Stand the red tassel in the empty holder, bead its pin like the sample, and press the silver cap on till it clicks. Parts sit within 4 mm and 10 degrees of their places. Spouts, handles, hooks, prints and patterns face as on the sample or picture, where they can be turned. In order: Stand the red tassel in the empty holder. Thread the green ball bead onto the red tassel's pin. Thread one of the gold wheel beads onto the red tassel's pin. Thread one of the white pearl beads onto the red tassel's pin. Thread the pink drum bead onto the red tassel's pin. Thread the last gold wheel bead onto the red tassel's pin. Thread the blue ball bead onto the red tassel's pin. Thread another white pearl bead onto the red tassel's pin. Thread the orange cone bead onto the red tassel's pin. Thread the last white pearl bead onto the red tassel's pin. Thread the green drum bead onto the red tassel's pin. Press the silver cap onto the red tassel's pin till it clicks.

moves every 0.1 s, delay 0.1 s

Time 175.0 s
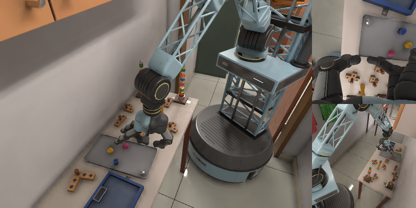C539 R492651365495600502404495529015t500480657i530625657m500518660r470623659e564511424

R480513456500514501500
R484510465499510501500
R490506477499505501500
R495503488
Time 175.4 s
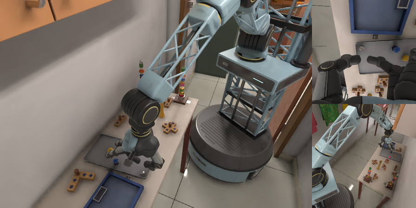C539 R485655351495600503410494543015t500480657i530625657m500518660r470623659e561524414

R498502495
R499500498
hold
R500500500
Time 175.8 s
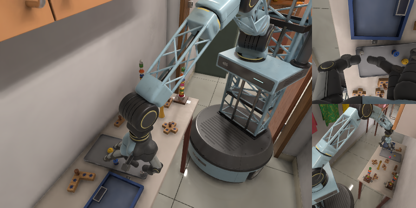C539 R485655349495600503410494542015t500480657i530625657m500518660r470623659e561525413

hold
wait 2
R501503499
R503507498
R503511498
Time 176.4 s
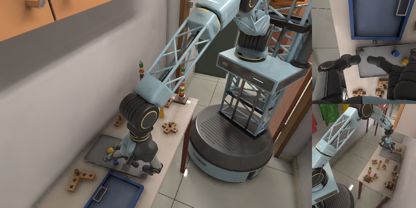C539 R485656349495600502410494542015t500480657i530625657m500518660r470623659e561525413

R501512499
R500511500
R500508500
R500504500
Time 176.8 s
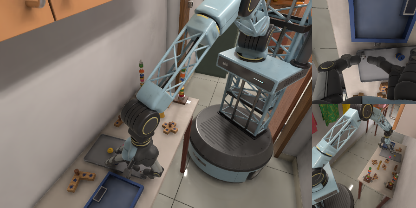C539 R485661349495600503410494542015t500480657i530625657m500518660r470623659e560528412

hold
hold
Rt500503500m500496500r500502498
Rt500505500m500495500
Rm500495500
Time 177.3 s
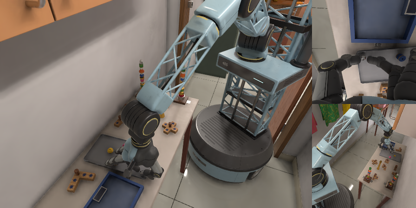C539 R485662349495600503410494542012t500481658i530625657m500516660r470622659e560528412

Rt500504500m500495500
Rt500499500m500498499
Rt500501499i500497503m500495497r500501499
Rt500503497i500493506m500493495r500497503
